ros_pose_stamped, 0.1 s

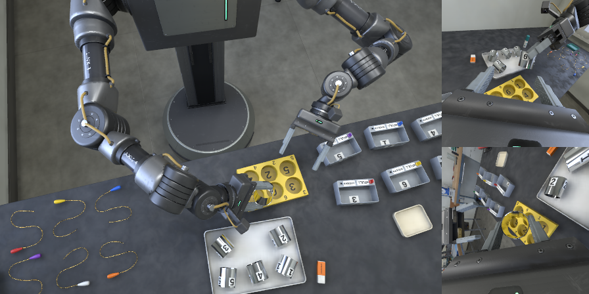R 632 99 184, -3 77 -64, 66 -47 -59, 52. L 551 211 214, 73 -55 -40, -59 -80 2, 86. Camera 753 -25 988, -32 4 -95, 15 99 -1
right_pose: {position: {x: 0.6321, y: 0.0988, z: 0.1843}, orientation: {x: -0.846, y: -0.323, z: -0.137, w: 0.401}}
right_gripper: {position: 0.0521}
left_pose: {position: {x: 0.5512, y: 0.2114, z: 0.2138}, orientation: {x: 0.796, y: -0.256, z: 0.518, w: 0.179}}
left_gripper: {position: 0.0861}

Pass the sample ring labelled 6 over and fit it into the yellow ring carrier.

right_pose: {position: {x: 0.6221, y: 0.1169, z: 0.1684}, orientation: {x: -0.852, y: -0.355, z: -0.179, w: 0.339}}
right_gripper: {position: 0.0424}
left_pose: {position: {x: 0.5459, y: 0.2661, z: 0.2116}, orientation: {x: 0.796, y: -0.256, z: 0.518, w: 0.181}}
